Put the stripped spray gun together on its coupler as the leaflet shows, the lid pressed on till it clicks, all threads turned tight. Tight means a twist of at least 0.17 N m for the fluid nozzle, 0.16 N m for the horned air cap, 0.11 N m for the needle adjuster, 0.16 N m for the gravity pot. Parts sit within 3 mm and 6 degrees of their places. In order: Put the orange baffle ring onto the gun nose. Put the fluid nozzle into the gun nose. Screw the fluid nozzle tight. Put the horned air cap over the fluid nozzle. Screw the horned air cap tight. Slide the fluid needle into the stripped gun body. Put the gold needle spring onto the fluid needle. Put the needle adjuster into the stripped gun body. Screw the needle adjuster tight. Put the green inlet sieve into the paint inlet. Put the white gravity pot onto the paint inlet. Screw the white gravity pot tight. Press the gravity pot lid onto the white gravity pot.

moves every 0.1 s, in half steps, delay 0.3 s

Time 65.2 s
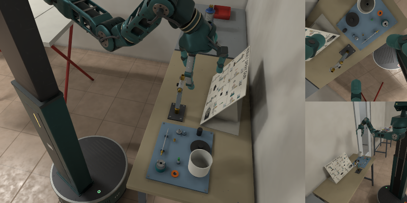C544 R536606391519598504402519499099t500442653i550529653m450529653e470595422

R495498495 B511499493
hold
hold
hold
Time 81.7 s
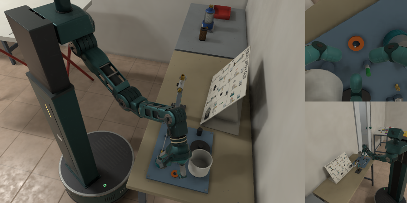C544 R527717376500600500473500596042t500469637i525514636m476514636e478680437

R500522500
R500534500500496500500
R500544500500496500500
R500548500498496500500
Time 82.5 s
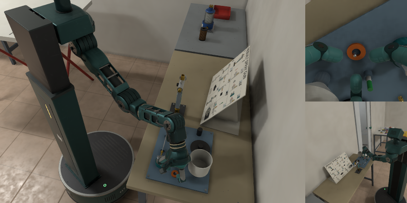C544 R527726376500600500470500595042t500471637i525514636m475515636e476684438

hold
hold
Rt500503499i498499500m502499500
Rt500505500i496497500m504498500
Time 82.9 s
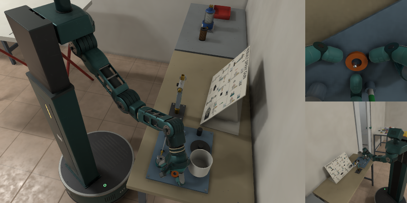C544 R527732376500600500469500595042t500471637i525514636m475515636e476686439

Rt500505500
Rt500504500i496497500m504498500
Rt500503500i496497500m504498500
Rt500503500i496497500m504498500
Rt500503500i496497500m504498500
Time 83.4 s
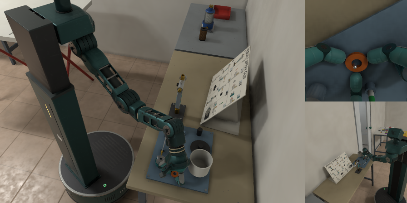C544 R527732376500600500469500595034t500475637i522513636m477513636e476686439

Rt500499500i499500500m501500500
Rt500500498i497498498m503499498
R500502500t500502498i496497497m504498497
hold
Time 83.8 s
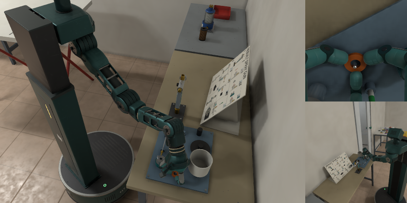C544 R527732376500600500469500595026t500478637i518510637m481511637e476686439

R500498500t500503499i496497498m504497498
R500494500
R500488500
R500480500
R500468500
R500460500
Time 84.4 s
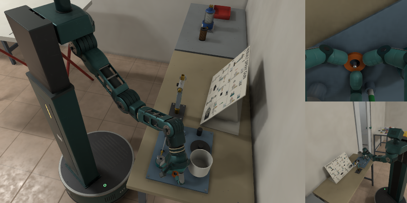C544 R527732376500600500469500595026t500478636i517510636m481511636e476686439

R500452502
R500452502
R500460500
R500474500
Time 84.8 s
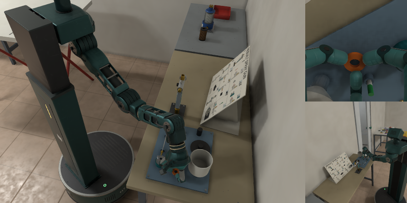C544 R527726376501600500469501595025t500478636i517510636m481511636e476684438

R498486500
R500494500
hold
hold
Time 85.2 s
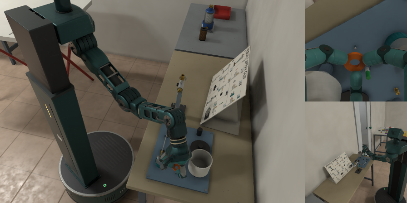C544 R527718376500600500469500595025t500478636i517510636m481511636e477681437

R499492508497502506500
R498482520494506513500
R501470539491510519500
R504462556490512521500
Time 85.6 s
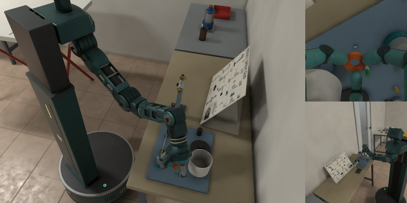C544 R527717376500600500469500595025t500478636i517510636m481511636e477681437

R510456577488510522500
R520454593485506524500
R530458603486498520500
R539464609489488516500
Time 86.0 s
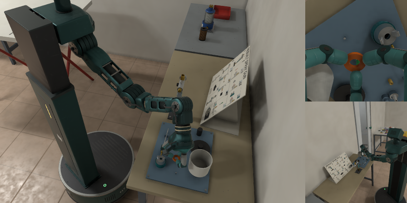C544 R527711384488599493476504597025t500478636i517510636m481511636e482681442

R545472610490480512500
R551476609490476510500
R555480610486474512500
R557482610483472513500
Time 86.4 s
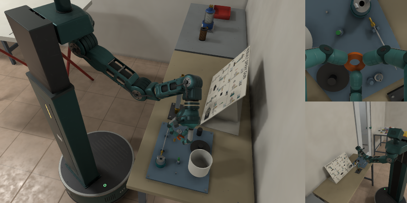C544 R533702405476596483471510595025t500478636i517510636m481511636e490682456

R557482610479470514500
R555482610475470516500
R551480611470472517500
R547478612467474516500
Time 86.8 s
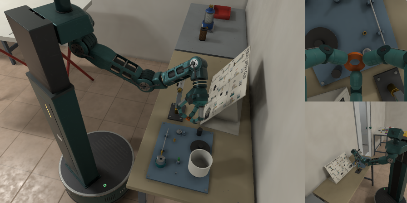C544 R544698427473591468453517587025t500478636i517510636m481511636e496684472

R540476613462476518500
R534476614458476519500
R526476616454478518500
R513478618450480517500i497498498m504496498
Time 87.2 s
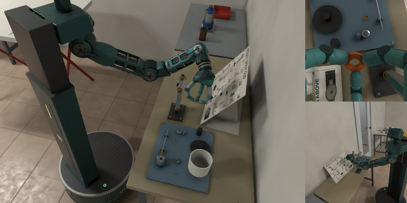C544 R554693450472577443435528570025t500478636i517510636m481511636e499683491

R499482618447484515500t500504498m504496498
R487490614447488515500m504496498
R469504604447492511500m504496497
R455514589450496509500m504496497
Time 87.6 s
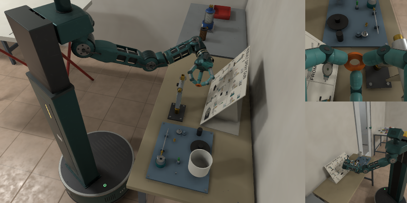C544 R558688470474554420423538551025t500478636i517510636m481511636e498681511

R449522568458502507500m504496497
R453524548467506504500m504496497
R462522530479506502500m504496497
R471518515487506502500m504496497
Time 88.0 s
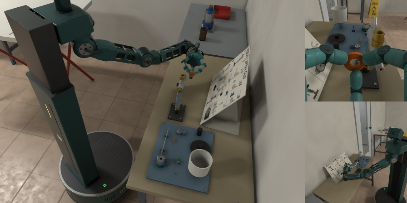C544 R552688493477514404416547527025t500478636i517510636m482511637e491685524

R483508505t500503498i498498499m503497498
R494504501498502500500m503496497
Rm503496497
Ri499499499m503497498
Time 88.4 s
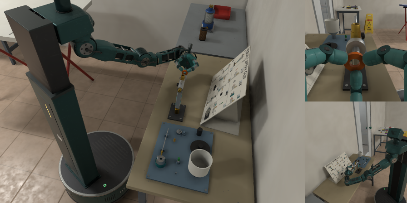C544 R544691499473500404416549523025t500478636i517510636m482511637e488688528

R500498498m503497498
R501498496m503497498
R499500492m503497498
R498500487m503497498
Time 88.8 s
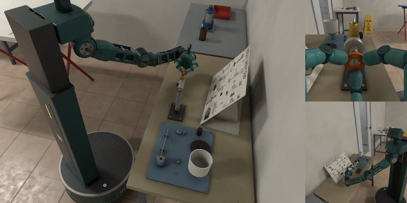C544 R544692499473500404417550523025t500478636i517510637m481511636e488688528

R497500483m503497498
R496500479m503497498
R494500477m503497498
R494500479m503497498
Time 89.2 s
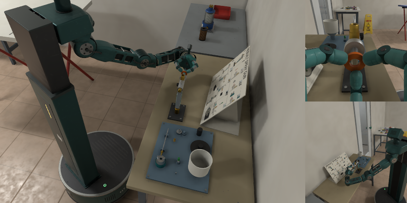C544 R544691497473500404417550524025t500478636i517510636m481511636e487690527

R496500479i499499500m503497498
R495500481m503497498
R497500485m503497498
R498500491m503497498
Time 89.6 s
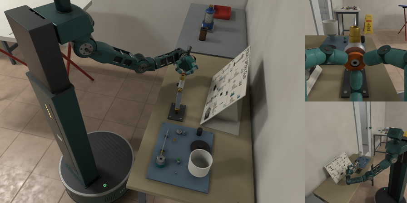C544 R543691493473500404417550524026t500478636i517510636m481511636e485695524

Rm503497498
Ri498498499m503496497
Rt500503498i497498499m504496497
Rm504496497
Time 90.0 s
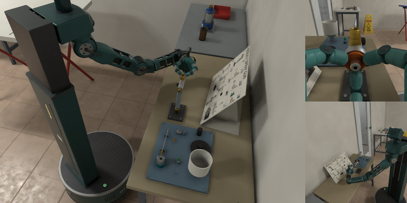C544 R542691491473500404417550523026t500478636i517510636m482511636e484698522

Rm504496497
Rt500503499m504496498
Rt500496505i503502506m498499504
Rt500479514i521512516m480510516
R497500493t500458518i540523518m463521518
Rt500450511i548528509m453527515
Rt500461502i533519501m462522504
Rm481511498
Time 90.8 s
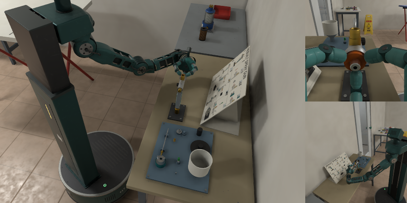C544 R542691491473500404416550523035t500472643i523513644m481511639e483698522

Rt500491498i508504498m489507497
hold
hold
Rt500499500
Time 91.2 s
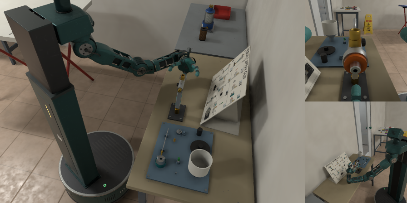C544 R542691489473500404417550524141t500419653i569540654m434538654e483699521

R502500502502500500500
R503500507502500502500
R504500513501500504500t500504500i498499500m503498500
R506500523502500509500t500510500i493496500m508495500
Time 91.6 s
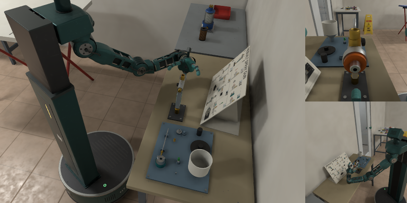C544 R542691490473500404417550524148t500416652i573542653m427542652e483699521

R509498530506500513500t500512500i490494500m511494500
R511498528510500512500t500510500i490494500m510494500
R513498521513502506500t500507500i491495500m510494500
R512496502517506495500t500505500i491495500m510494500
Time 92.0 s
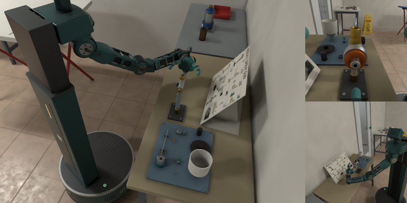C544 R543691492473500404415547524143t500420653i570540653m431540653e484696523

R509492481519510485500t500505500i491495500m510494500
R507488461523514476500t500506500i491495500m510494500
R505486448524514470500t500507500i490494500m510494500
R502484443525516466500t500508500i490494500m510494500
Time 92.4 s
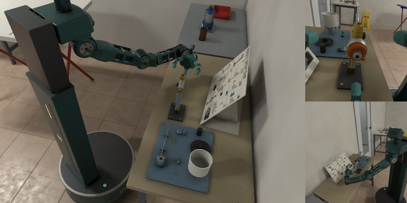C544 R545691497471507405414541529116t500432653i557533653m445532652e488689527

R498484443522518467500t500509500i490494500m510494500
R494480442522520467500t500509500i490494500m510494500
R492482442524520468500t500508500i490494500m510494500
R488482441524520470500t500509500i489494500m510494500
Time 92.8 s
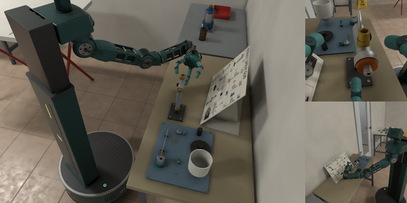C544 R546689487465529411426550545092t500440653i546526653m457525652e492686522

R487484439525518472500t500512500i489494500m511494500
R485490438525518472500t500512500i490494500m504497500
R485494438527516472500t500512500i495497500m505497500
R485500436529514475500t500513500i500500499
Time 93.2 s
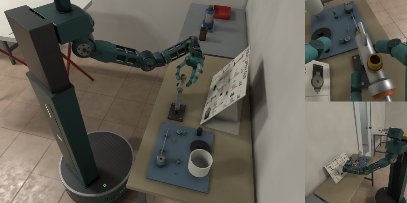C544 R545686476463552423446556564066t500452653i534519653m469518653e496684514

R485506436529512477500t500503499i495497498m506497499
R485514438528508479500t500502500i498499500m501500500
R486520441528504481500t500502500i499500500m501500500
R490528443527500485500t500507499i497498499m504498499
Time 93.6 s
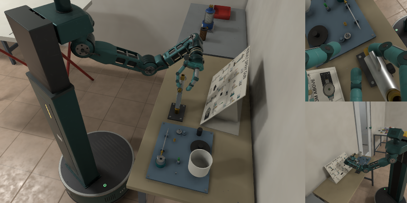C544 R542686463467573440465550579044t500467653i526515653m476514653e498685503

R492534446527496487500t500502500i500500501m499501500
R493540450527494487500t500501500i500500501
R494542452525492488500
R496548457525492488500
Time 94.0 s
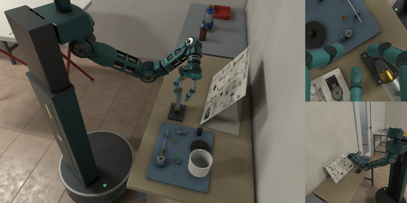C544 R539690451476587458474536589037t500472652i524514652m478513652e497687492

R495550458525492488500
R493550460527494487500
R489548459527494487500
R488542463525496486500
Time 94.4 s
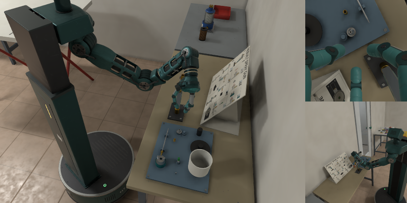C544 R539698443484594471472523593038t500473652i524514653m477513652e493692481

R487534469521498487500
R490524478516500489500
R493516484512500492500
hold
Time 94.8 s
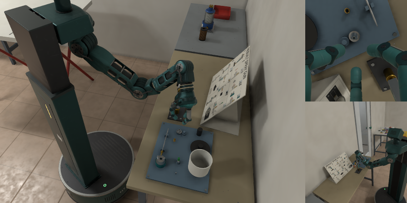C544 R537709434494599491469506595038t500473652i524514653m477514652e488697471

R498502498
hold
hold
R500506500
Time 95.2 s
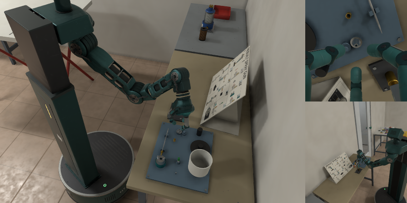C544 R536713431500600500469500595038t500473652i524514653m477514652e484699467

R500516500
R500530500
R500538500
R500546500
R500546500
